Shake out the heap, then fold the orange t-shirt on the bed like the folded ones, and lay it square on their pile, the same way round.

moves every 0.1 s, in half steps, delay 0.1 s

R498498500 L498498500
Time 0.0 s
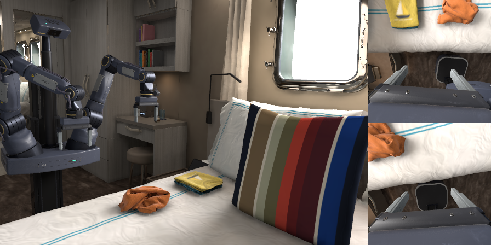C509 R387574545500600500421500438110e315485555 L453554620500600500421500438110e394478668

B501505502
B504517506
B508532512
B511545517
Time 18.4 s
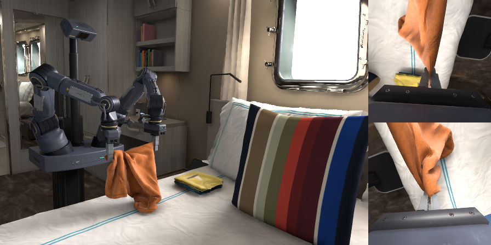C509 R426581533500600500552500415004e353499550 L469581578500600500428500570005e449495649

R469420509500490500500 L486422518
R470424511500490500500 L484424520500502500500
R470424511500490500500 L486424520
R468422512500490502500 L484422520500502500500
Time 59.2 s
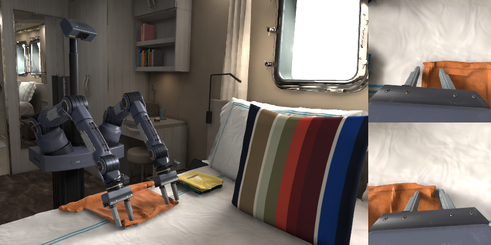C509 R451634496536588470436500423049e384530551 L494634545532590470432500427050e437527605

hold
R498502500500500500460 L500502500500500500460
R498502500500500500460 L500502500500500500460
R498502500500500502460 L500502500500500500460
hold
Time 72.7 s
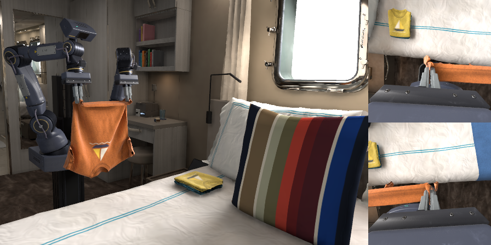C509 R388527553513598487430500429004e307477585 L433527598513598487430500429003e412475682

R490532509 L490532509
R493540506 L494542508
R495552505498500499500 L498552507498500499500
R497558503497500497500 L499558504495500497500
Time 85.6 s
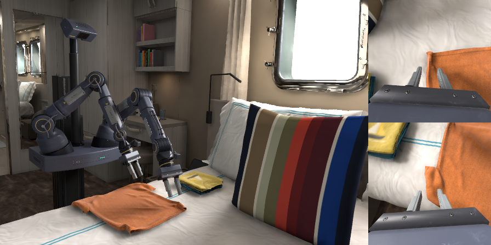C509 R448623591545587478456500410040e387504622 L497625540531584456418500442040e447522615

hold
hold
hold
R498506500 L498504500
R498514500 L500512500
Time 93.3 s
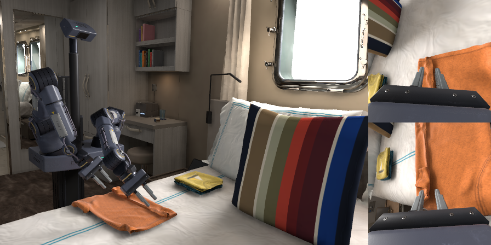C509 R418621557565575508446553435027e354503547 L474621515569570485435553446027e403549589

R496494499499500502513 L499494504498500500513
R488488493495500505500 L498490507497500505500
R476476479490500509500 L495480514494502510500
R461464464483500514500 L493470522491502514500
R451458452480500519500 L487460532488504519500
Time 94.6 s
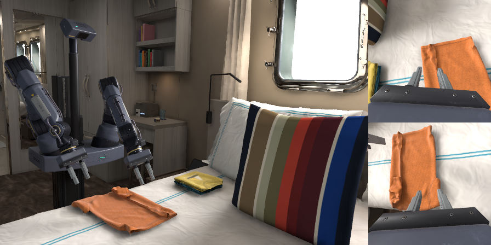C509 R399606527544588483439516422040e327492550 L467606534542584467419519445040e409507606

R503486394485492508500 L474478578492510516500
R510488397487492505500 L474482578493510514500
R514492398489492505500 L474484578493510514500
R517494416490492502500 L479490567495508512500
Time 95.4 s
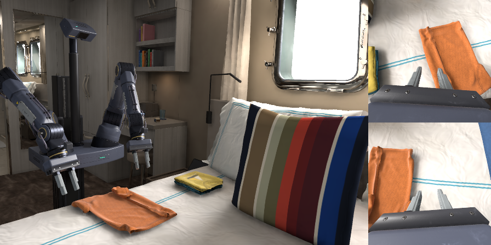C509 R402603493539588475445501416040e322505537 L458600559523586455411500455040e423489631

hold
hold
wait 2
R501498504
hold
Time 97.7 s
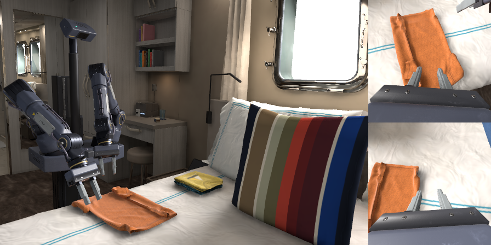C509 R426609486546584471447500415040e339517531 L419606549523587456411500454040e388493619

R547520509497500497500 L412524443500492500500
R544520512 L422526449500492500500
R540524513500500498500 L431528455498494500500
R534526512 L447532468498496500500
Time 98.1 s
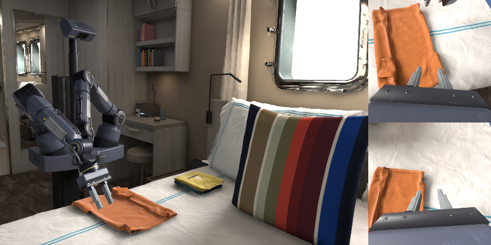C509 R436613488548582470447500415040e348521532 L401611537526587458414500449040e369504614

R525530510 L462534478
R518528508 L475536490
R512526507 L484532494
R507520504 L491526498
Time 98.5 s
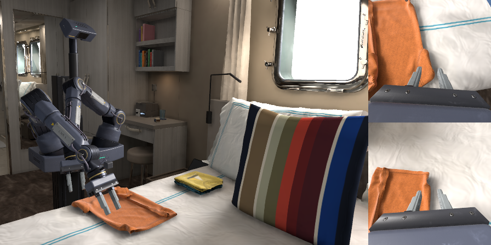C509 R442619489548582470447500415040e355525532 L392619531527587458415500447040e362513611

R503512505 L496516501
R501504504
hold
hold
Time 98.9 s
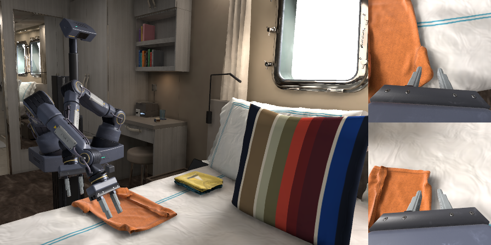C509 R443623490549582470447500415040e357527532 L391623531527587457415500447040e361516609

hold
R502506501 L500506502
R504516499 L500516500
R508526498 L498528500
R510530498 L499532502
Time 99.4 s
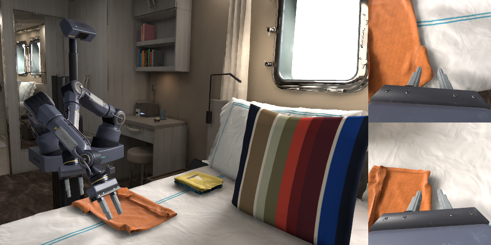C509 R443624490548582470447500415040e357529532 L391624531526587457415500447040e361517609

R510532500 L500534502
R510532498 L500534502
R508528498 L500528502
R506522499 L499522502
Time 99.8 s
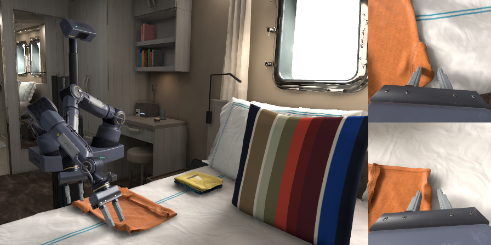C509 R445630489548582470447500415040e360534531 L391631531526587457415500447040e360522606

R504510501 L500512502
hold
R500502502
hold
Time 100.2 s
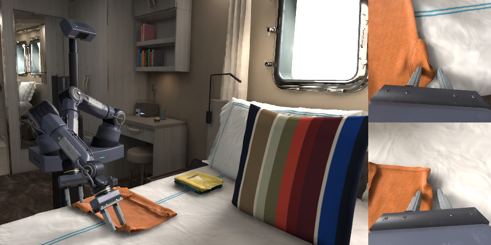C509 R446634488549582470447500415040e362537531 L391634531527586457415500447040e359524605

R501502504498500500460 L501502504500500500460
R507502511 L508502508
R511502520 L517502512
R512502524 L522502515
R511502522e509502504 L518502514
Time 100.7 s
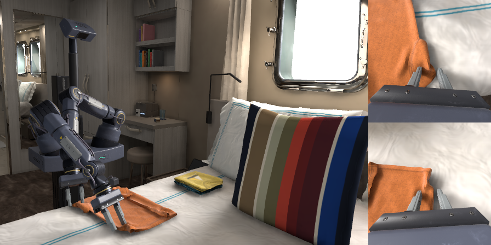C509 R447634489549582469447500415040e363536532 L392634532527586457415500447035e360524605

R505502513e502504500 L508502508
Re502504500
hold
hold
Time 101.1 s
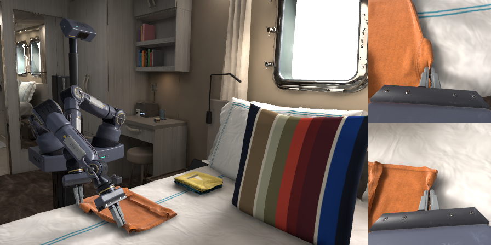C509 R449634492549582470447500415003e365535533 L394634533527586457415500447004e362523605

L500502502
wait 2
R499500502 L500498502
R499496502 L501492504500498502500
R501488504500502500500 L503480505
R503480505498502500500 L506468509500498502500
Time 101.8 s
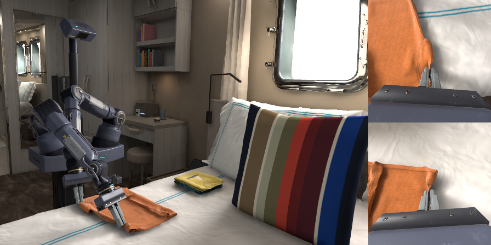C509 R449634492549582470447500415003e365535533 L395633533527587458416500447004e362522605

R506472507496502501500 L509462512500498502500
R508470508496504501500 L510458516499496504500
R511472512494504501500 L515460519497496505500
R514474515493504504500 L518462524498496507500
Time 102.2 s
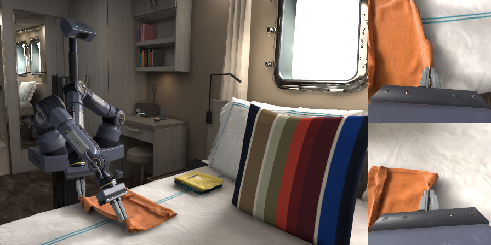C509 R450629493547581467445498417003e366531536 L396626536525587458417498445004e364515607

R514478517491502504500 L523468527496496507500
R515482519491502506500 L526474531494498510500
R515488521489504507500 L528484532492498510500
R517492521487504507500 L531490536493496512500
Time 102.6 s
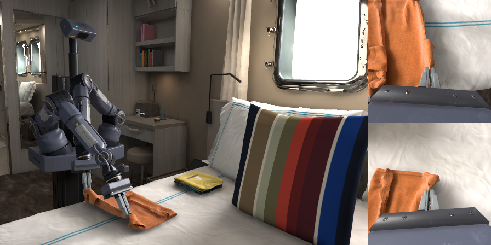C509 R453625496545581462444492418003e373526542 L400620540522587456418492444004e371507611

R518496522486504510500 L531494536491496513500
R517496521484504510500 L531498536489496515500
R517500521484504510500 L529504534489498515500
R515506519482502512500 L528512532488498517500
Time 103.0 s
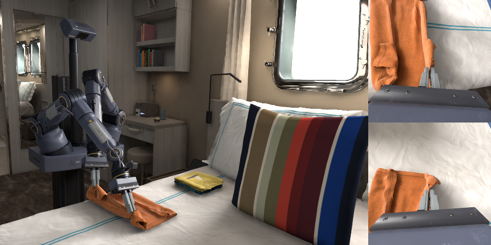C509 R457624500538579452442480421003e382524552 L408619548515586450421480442004e385500612

R514510517481502515500 L525520529486498518500
R514514515479502515500 L523526525484496520500
R509516512479504513500 L515528519482498521500
R507516511479504513500 L512528516482498521500
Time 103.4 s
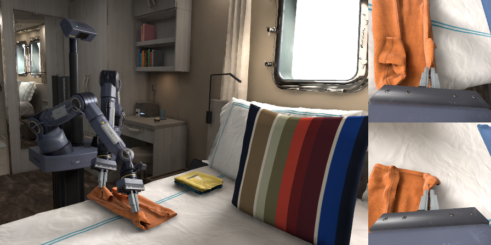C509 R460627503529576441444464425003e391527562 L413624553505582442426465443004e406501611

R504516507479502513500 L507528513484498518500
R501514506482500512500 L504524507485498516500
R501510504488500509500 L501520504491500513500
R500504502493502506500 L500510502494500508500
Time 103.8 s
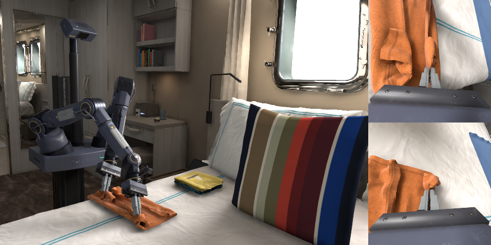C509 R461630505522570432447450432003e398533570 L414629555496575434431450447004e425508610

R498502500
R498500500498500500500
L498500500
L498500500
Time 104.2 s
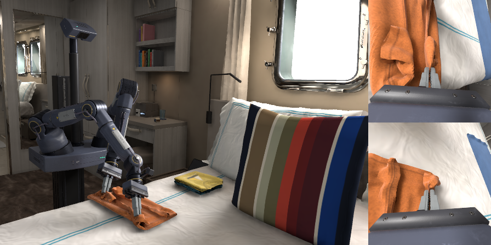C509 R461631505520568430447447433003e399535571 L415630555495574433433448448004e430511610

hold
hold
R498500500
L498500499
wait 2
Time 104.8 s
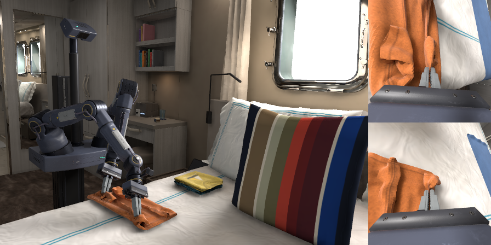C509 R461631505520568430448447433003e399536571 L415630555495574433433448448004e430511610

R498498500
hold
R498498500500500500524 L499496502500500500523
R498496500
R500494500 L500494502
R504492499 L500492502
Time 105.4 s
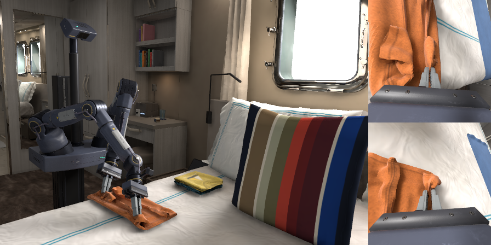C509 R461631505520568430448447433016e399535571 L414630555495574433432448448004e429511610

R508490498 L503490503
R512492499 L504492507
R519492502 L507492511
R526492506 L512488514
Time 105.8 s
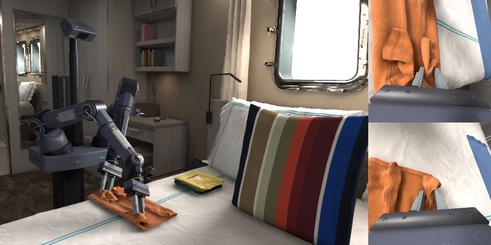C509 R463629504520568430448447433027e399536570 L415629556495574433433448448027e430510611

R528488512 L515482519
R526484521 L518476522
R518470524 L517464521
R508456525 L517452521
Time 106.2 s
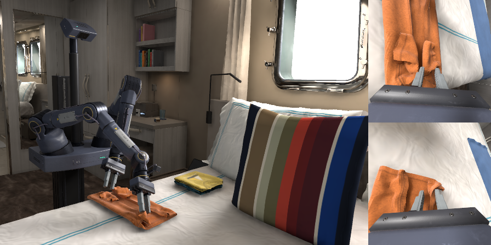C509 R468627507520568430448447433027e400538571 L419625560495574433433448448027e433507616

R500456516 L512456516
R498474509 L506476509
L500494502
R498500500
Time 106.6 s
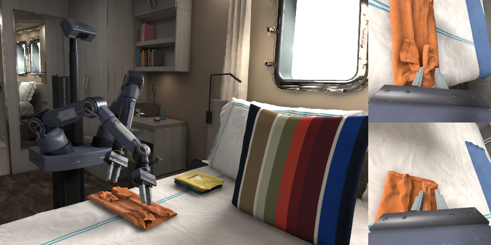C509 R469620510520568430448447433027e399532573 L421618562495574433433448448027e435500624

hold
R496498501500500500528 L498498500500500500528
R494496501502498500500 L501496504500502500500
R488490501506498499500 L504494509500506498500
R480484501512496497500 L508492517499510496500
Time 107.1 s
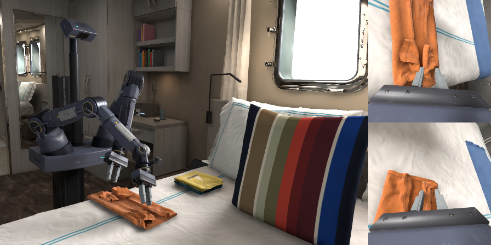C509 R469620510521569430448447433027e398532573 L421618562494574433432448448027e435500624

R469478501518494498500 L511490522499514494500
R462470503522490497500 L517486529500518492500
R454464505526488496500 L521482536500522490500
R446462507530486497500 L524482539499526488500
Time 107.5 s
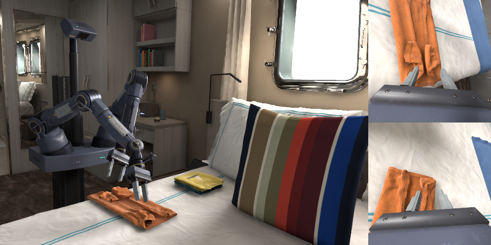C509 R463616510525576439450456425050e392522567 L424616566491574433426450455055e440499630

R440460506533484498500 L525482543501528487500
R438460509530480497500 L525482543501530485500
R439466511526478498500 L522482542501530485500
R439476511520478499500 L519486537501530485500
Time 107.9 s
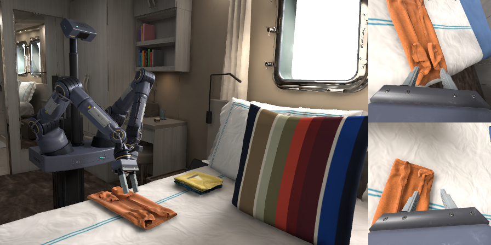C509 R452609511532585459459474413055e374510554 L429612575485575436414458471055e449497643

R441484510516478500500 L516488531503528485500
R443492512510478500500 L513490530503528485500
R444498514508476500500 L513490528502528483500
R442500514506474501500 L517490527500528484500
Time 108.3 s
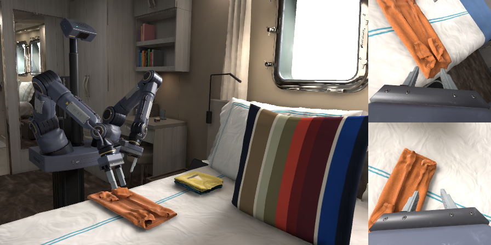C509 R440605513538589475473485405055e357506545 L433610581480578440406468489055e458500660

R441500512504474501500 L514490525500528484500
R444498514504472501500 L512490526500528484500
R444498516504472501500e427512470 L510490524502528483500
R442500516504472499500 L510492522502526483500
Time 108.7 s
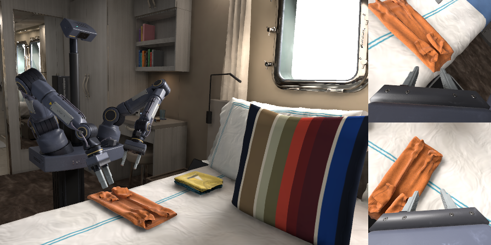C509 R428605516541590485492488401055e343505540 L436608587478581445402480508055e468512677

R445500518502470500500 L510494522502526483500
R445498518502468500500 L510494522502528481500
R445498519500468500500 L511494520502528481500
R443498520498466500500 L511494520504526481500
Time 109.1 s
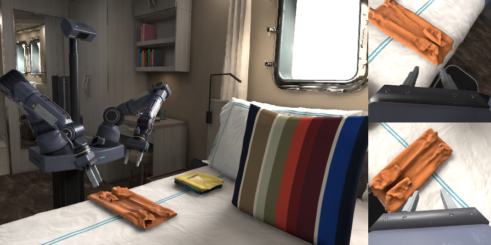C509 R419605519543590494510489401055e328508536 L438607591479584450404490524055e469515684

R446500521496464501500 L509494519504526481500
R446500521496464501500 L508494517503526479500
R446500521494464501500 L508496515501526479500
R446500521492462502500 L505496513501524479500
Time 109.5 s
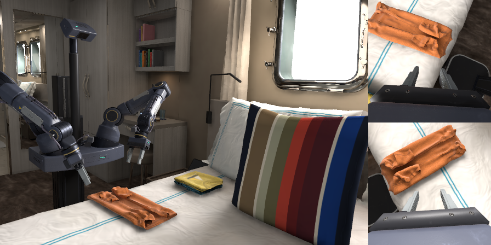C509 R406605524543590505537487408055e316509535 L441606595482588456411504545055e469514686

R448500523492462502500 L505496513502524481500
R456500521492464502500 L502498510502522483500
R462500520492468502500 L502498508503518485500e501498496
R469500516492474500500 L501500506503514487500
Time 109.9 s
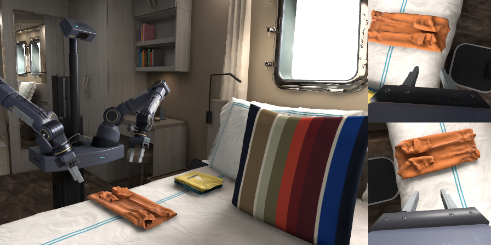C509 R396605528540591510560483422055e307510536 L442605597487590459421515560055e467512686

R476498512492480500500 L501498504502512489500
R485498508494488501500 L499500502501508494500
R491498506498492500500 L499498502499504496500
hold
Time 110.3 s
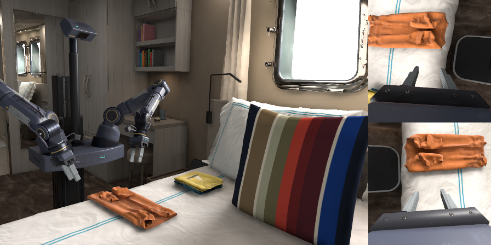C509 R391605530538592511571479432055e303509537 L442605598490592462428520566055e467511685

R497500503500500500500
hold
hold
R505498497502502500495 L505500495500498502495
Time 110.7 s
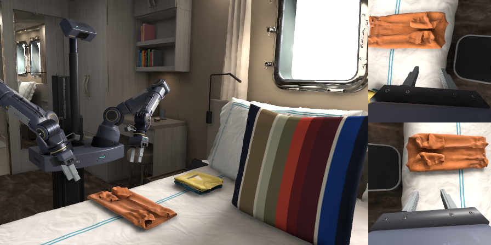C509 R390605531538592512572479433055e303509537 L442605598491592461428521567055e467511685

R512498491504506501500 L511500487501494504500
R524498482508512500500 L520500473500488508500
R535498473512516499500 L531498459498482511500
R549500464516522498500e528538471 L544498444497476515500
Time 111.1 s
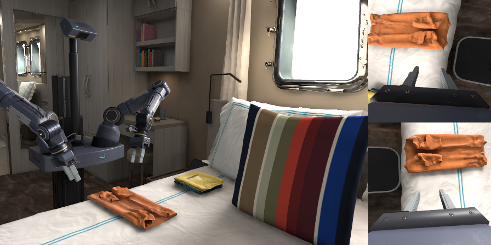C509 R392605530538592513570481431050e305511536 L444605596490592462426519565055e468513684

R558498459516526500500e538540468 L552498436496474517500
R565498455518530498500e544540471 L557498429494472518500
R570498456518530498500e549536474 L558498426494470516500
R568500457516528496500 L556498427496472515500
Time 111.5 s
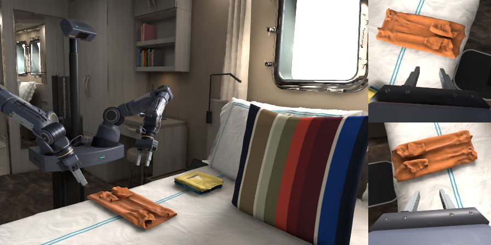C509 R404605521541590517555490417050e312518530 L455605582486589457413510549050e473521678

R570498458513526495500 L557498429495472514500
R571498460511526495500 L557498429493474512500e514538457
R573498460509526494500 L557498429492474510500e512538454
R575500461506526492500 L556502427494474508500e509538451
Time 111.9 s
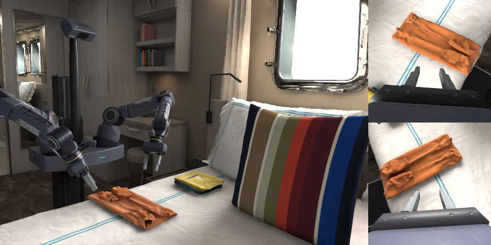C509 R418605512547587518538499408050e322525526 L467605567486586451405502531050e476528670

R573506462504524493500 L552506428493476506500
R574512466504524493500 L550512426493478504500
R576518467504524491500 L548520425492478502500
R581528468502522491500 L545528421490476500500
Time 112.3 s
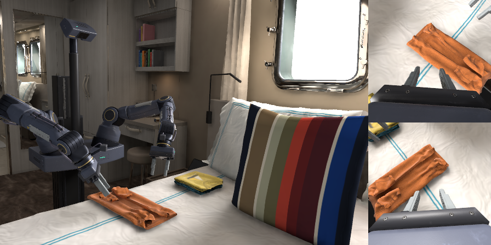C509 R434607504554583513522502402050e334531524 L478607552490583446401497514050e478536659

R579534471500522492500 L541534422489478498500
R580538474498522492500 L539538423491480498500
R580542474498520490500 L535540422491480496500e483554428
R569538479496516493500 L529536433493482496500e480550435
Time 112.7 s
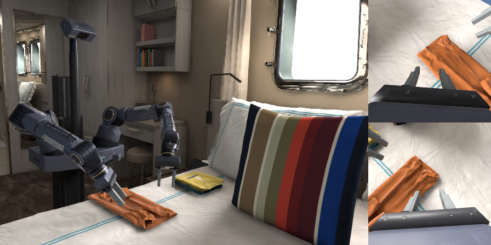C509 R451614497560580505506502400050e348541524 L487614535498580440400497499050e476544645

R558532484496514493500 L524530445493486496500e479540447
R541520490497510495500 L516520463495490495500
R521514495497506497500 L509512479
R510504498 L502504491498498499500
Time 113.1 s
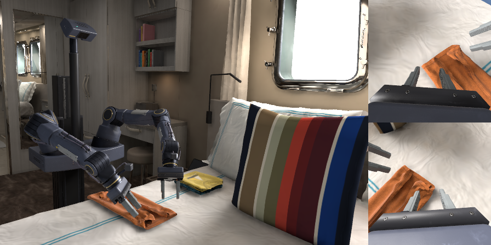C509 R463621493564577498496501400050e359549527 L492621523506577437401499489050e472552634

R502500500
hold
hold
hold
hold
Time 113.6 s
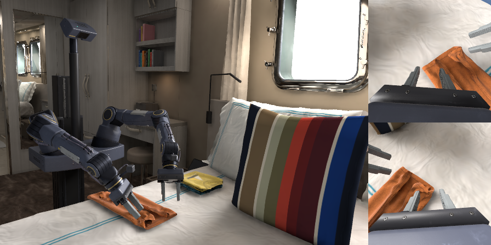C509 R465622493564577497495500400050e361550528 L492622522507577436401500488050e471553633

R500506502 L500506500
R502518501 L501516498
R506530501 L501528494
R506534501 L501534494
R506536499 L501538494
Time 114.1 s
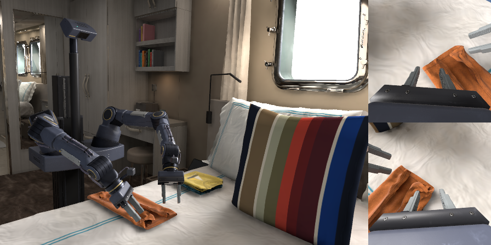C509 R466625493564577497495500400050e362553528 L493625521507577436401500488050e471556631

R506536501 L501538494
R506530501 L501530494
R504522501 L501522498
R502512500 L500512500
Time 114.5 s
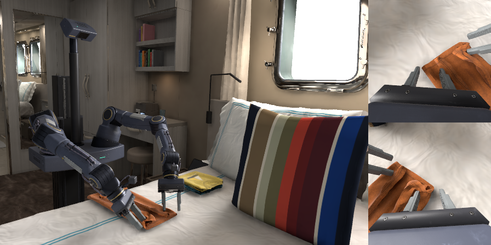C509 R467632492564577497495500400050e365560530 L493632520507577436401499488050e469562629

hold
hold
R499506515500502500460 L485506499502500500460
R500506527500502500460 L472506496501500498460
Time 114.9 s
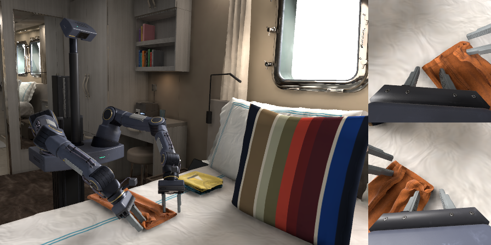C509 R467633492564576497495500400050e366561530 L494633520507576436401499488050e469563628

R502506534498500500460 L466506496501500498460
R501504531499498502460 L469506499
R500506518499500502469 L480506501500500502460
L492506502502500500490
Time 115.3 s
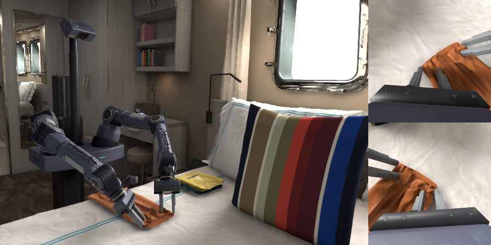C509 R468633497564576497495500400017e364558529 L489633519508576436401500488030e468560628

R498506500500500500500 L501506504502500500492
L501506504502500500495
hold
hold
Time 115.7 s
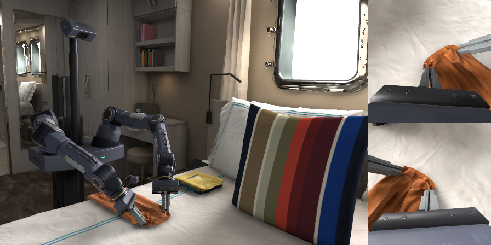C509 R468633498565576497495500400003e364558529 L487633518507576436401499488004e468560628

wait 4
R498502500 L501502504
R496496501 L499498504
R496488501 L499488504
R494476501 L498476507500500498500
